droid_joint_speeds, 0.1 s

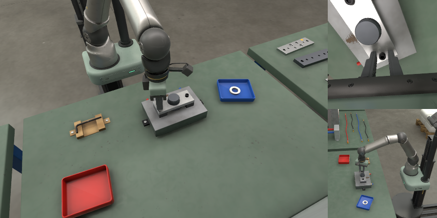R joints -30 28 -26 88 13 67 114, 576 113 944, 0 0 -100, 93 -37 0, 22. Torso joints 406. Camera 990 -27 1443, -59 22 -77, 39 92 -4

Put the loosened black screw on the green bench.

[0.00, 0.00, 0.00, 0.00, 0.00, 0.00, 0.02, 1.00, 0.000]
